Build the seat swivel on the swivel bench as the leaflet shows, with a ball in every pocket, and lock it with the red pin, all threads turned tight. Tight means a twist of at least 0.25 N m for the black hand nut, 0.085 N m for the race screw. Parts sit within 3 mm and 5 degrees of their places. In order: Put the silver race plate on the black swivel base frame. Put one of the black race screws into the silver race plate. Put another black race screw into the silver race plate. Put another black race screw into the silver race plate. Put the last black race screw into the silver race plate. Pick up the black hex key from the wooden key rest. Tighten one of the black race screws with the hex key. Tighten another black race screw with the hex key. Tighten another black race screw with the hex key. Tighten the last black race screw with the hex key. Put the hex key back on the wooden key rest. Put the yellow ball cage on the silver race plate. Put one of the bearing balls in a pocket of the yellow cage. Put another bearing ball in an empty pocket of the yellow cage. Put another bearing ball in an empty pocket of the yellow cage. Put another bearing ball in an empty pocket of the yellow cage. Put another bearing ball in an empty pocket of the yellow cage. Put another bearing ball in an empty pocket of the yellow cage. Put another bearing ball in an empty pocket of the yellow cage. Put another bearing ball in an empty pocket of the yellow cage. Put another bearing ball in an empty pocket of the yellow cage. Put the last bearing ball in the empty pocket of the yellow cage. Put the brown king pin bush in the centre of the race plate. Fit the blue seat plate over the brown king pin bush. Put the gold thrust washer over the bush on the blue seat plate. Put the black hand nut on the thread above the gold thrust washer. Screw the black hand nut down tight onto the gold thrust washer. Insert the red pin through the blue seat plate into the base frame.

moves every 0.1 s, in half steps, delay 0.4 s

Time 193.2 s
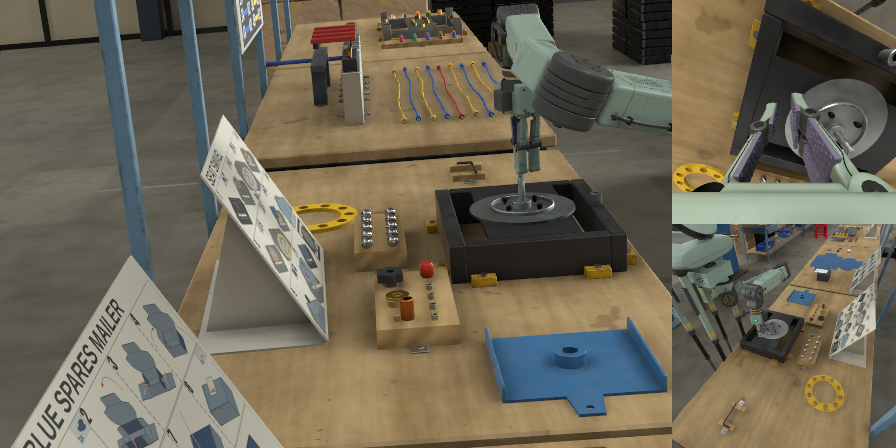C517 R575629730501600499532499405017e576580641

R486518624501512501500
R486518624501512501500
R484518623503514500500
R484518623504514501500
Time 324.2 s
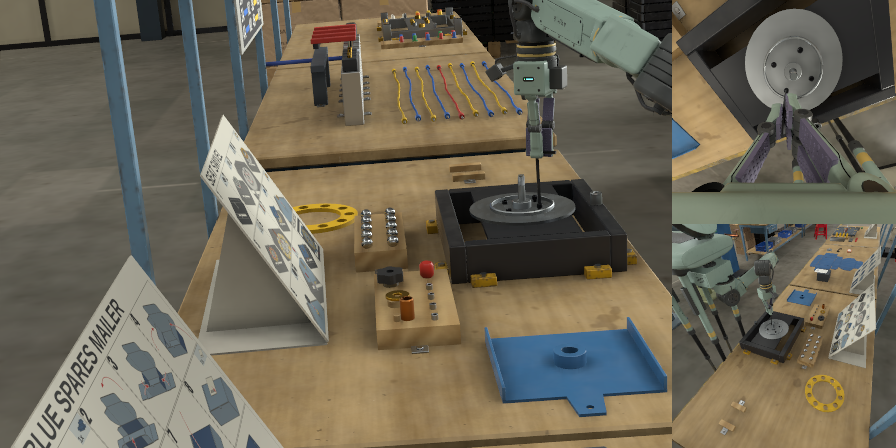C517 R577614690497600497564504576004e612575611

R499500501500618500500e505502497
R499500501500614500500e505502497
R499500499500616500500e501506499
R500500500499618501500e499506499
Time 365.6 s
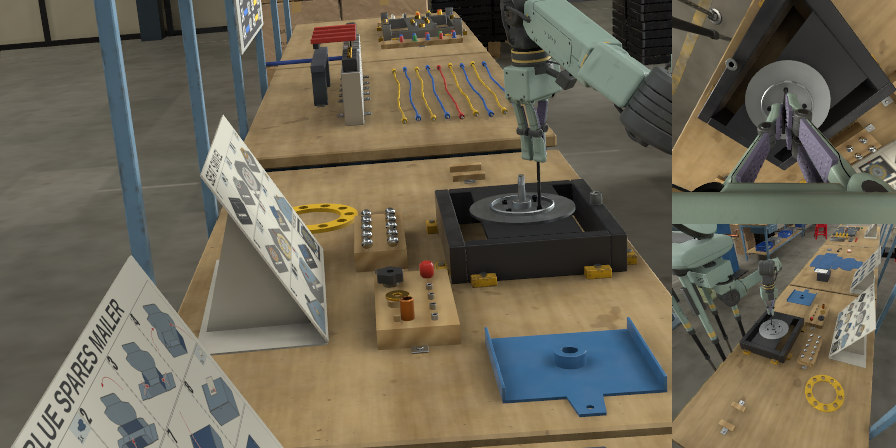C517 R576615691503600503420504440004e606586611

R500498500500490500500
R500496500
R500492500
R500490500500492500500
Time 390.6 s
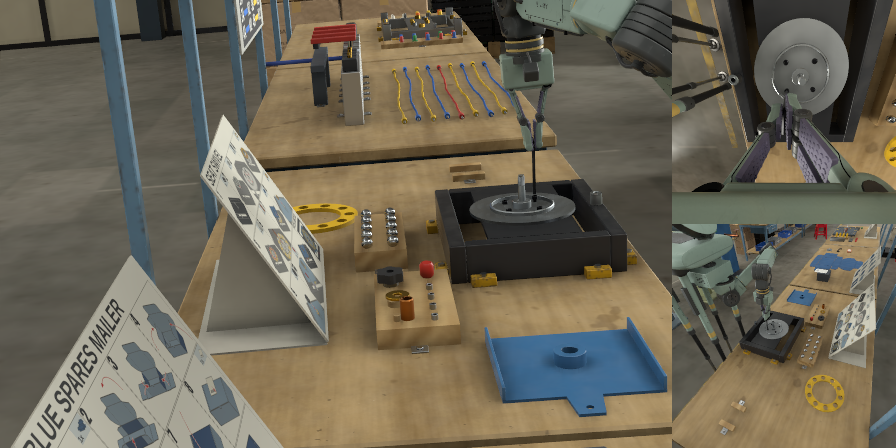C517 R577614704505600498400505507004e607561621

hold
hold
hold
R500500500500548500500e474532496
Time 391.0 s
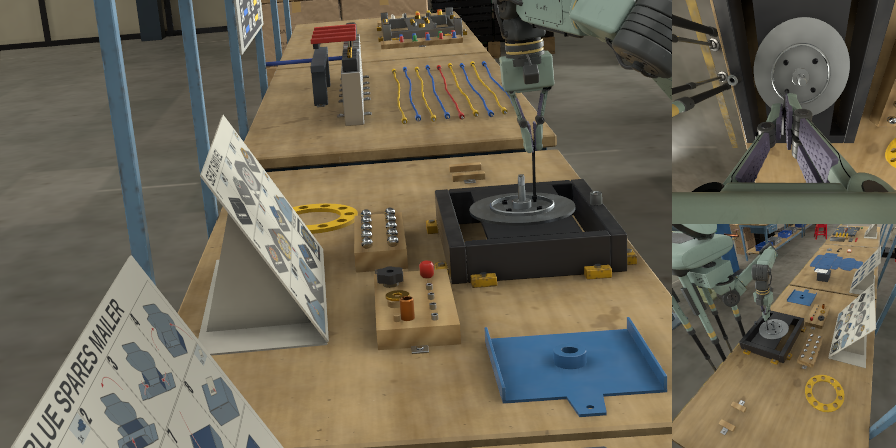C517 R577614704505600498400505506004e607561621

R501500499500598500500
R500502500500616500500
R500502500501618499500e462552501
R500502500501616499500e484524499
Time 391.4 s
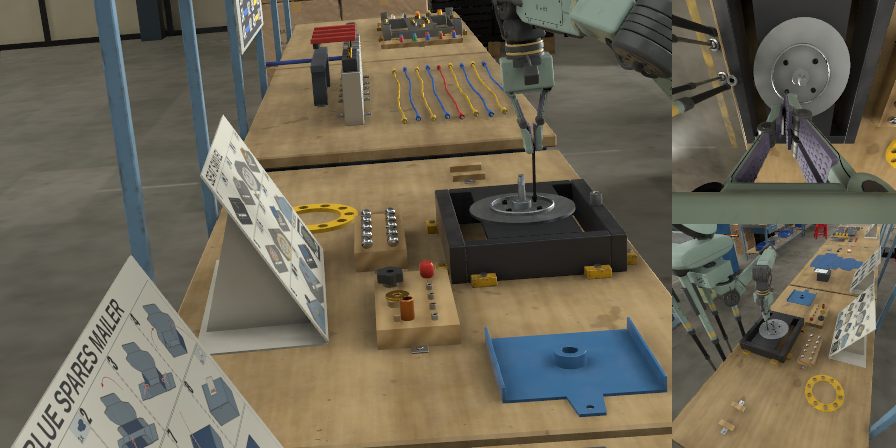C517 R577615704504600496405505531004e605564621

R501502499500618500500e494514497
R501502499500616500500e500510497
R500502500500616500500e507502495
R499502499499618499500e512496492
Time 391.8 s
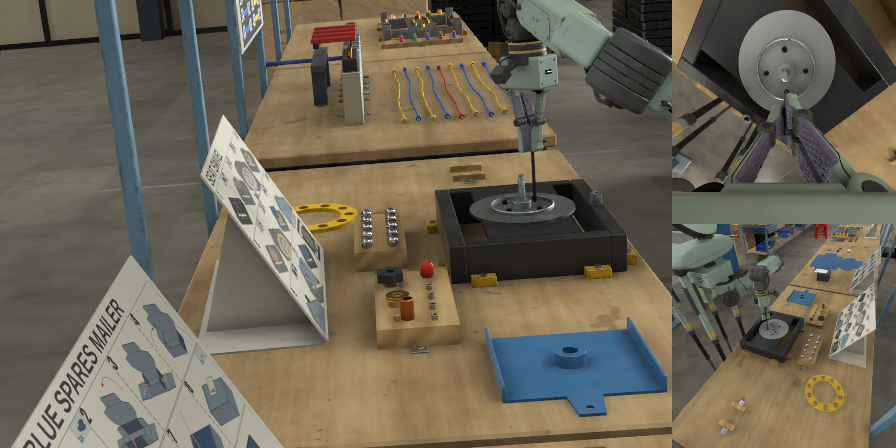C517 R577615704501600494454505589004e597574621

R499500499499618499500e514496491
R499500499500618500500e505514491
R499500499500620500500e502518491
R500500500500616500500e507510493
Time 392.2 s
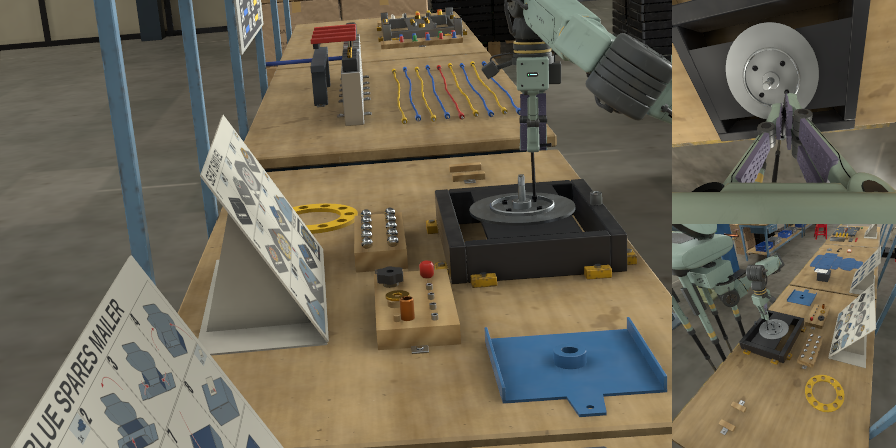C517 R577615703496600496539506592004e598574620

R500500500500616500500e507510493
R500500500500620500500e504512493
R499500499499618499500e503508494
R500500500500618500500e497512500
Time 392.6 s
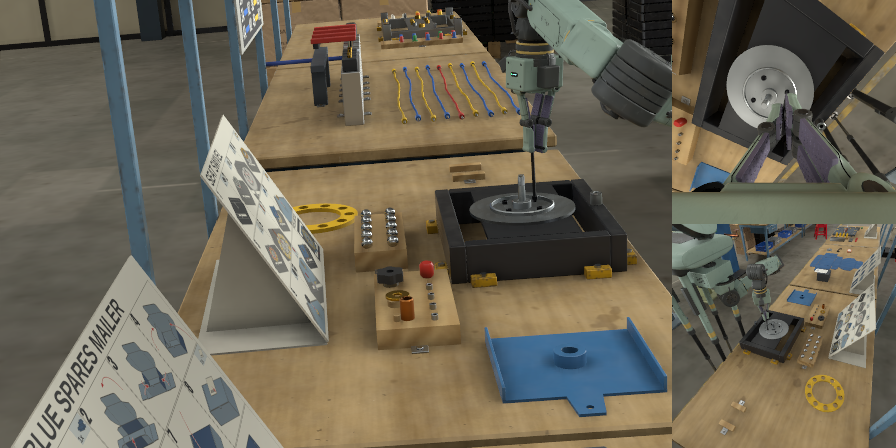C517 R577615703494600501596505528004e600577618

R500500500499618501500e499508499
R500500500499618501500e503494500
R499500501500618500500e504488501
R499500501500618500500e500490503
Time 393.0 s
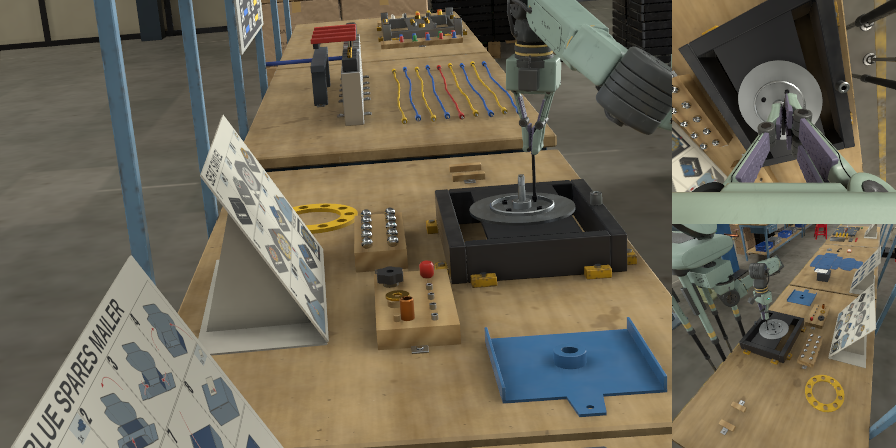C517 R577615703497600505582505443004e600580616

R500500500499618501500e496490507
R500500500500616503500e496494504
R500500500500608503500e491500508
R499500501499562501500
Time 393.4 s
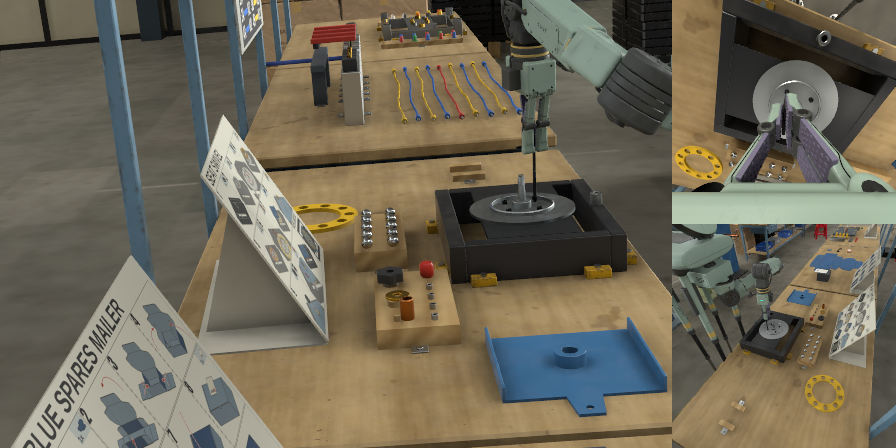C517 R577615704502600506508506400004e600579617

R499500501500514500500e500494503
R500498500500496500500
R500496500
R500496500
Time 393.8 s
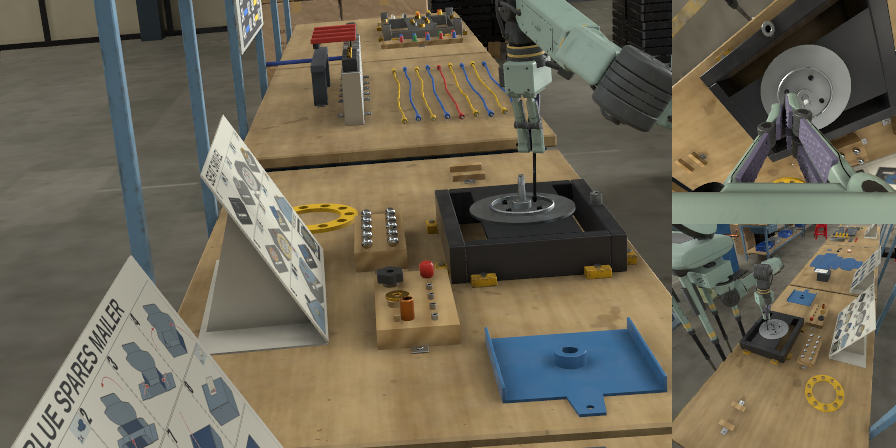C517 R577615704505600503441505419004e598579618

hold
hold
hold
R500496500
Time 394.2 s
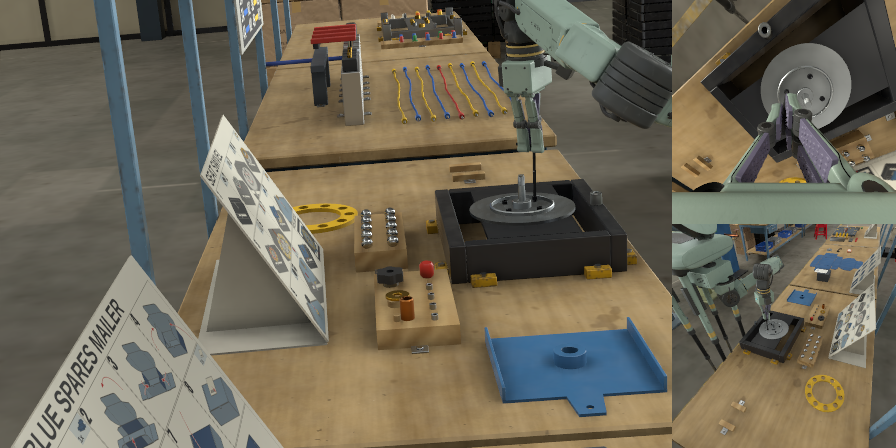C517 R577614704505600503443505418004e599577618

R500492500500492500500
R500494500500452500500
R500498500500408500500e549446490
R500500497500386500500e546456490
R501500499501382501500e534474492
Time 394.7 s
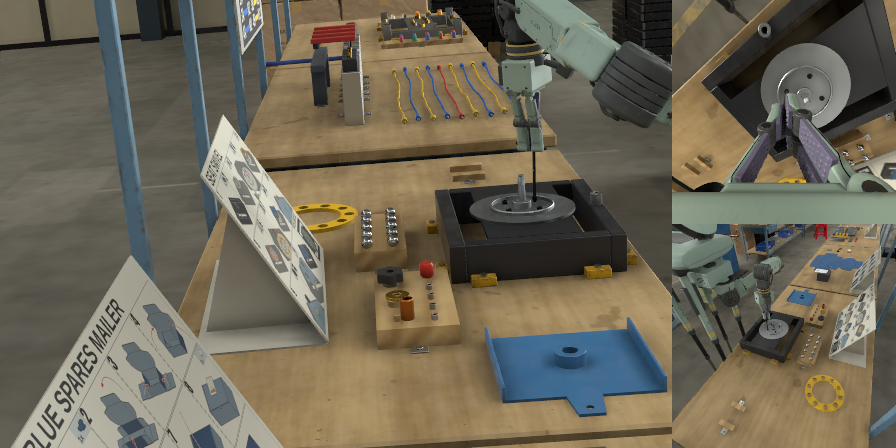C517 R577614704504600503443505418004e599577618

R499500499501384501500e521488495
R499498499500386500500e510492498
R500500500500382500500e506494500
R500500500500384500500e499498501
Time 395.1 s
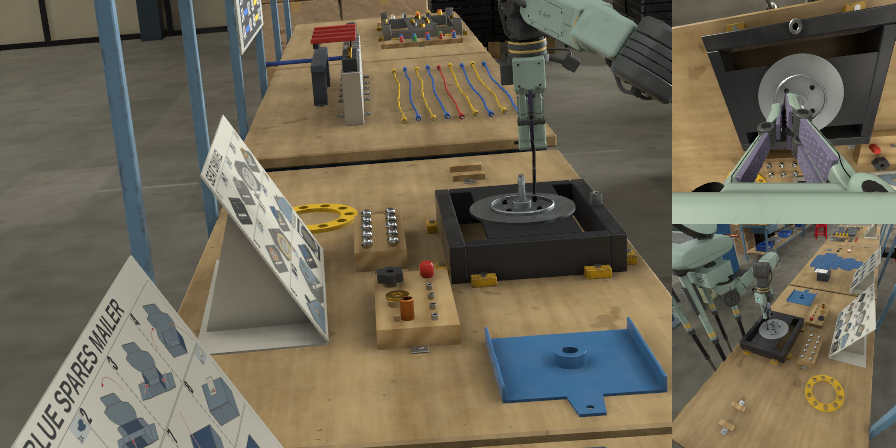C517 R577613703501600505508505400004e608568617

R501500499500382500500e493502502
R501500499500384500500e490500505
R500500500500384500500e492496506
R501500501500384500500e492494509
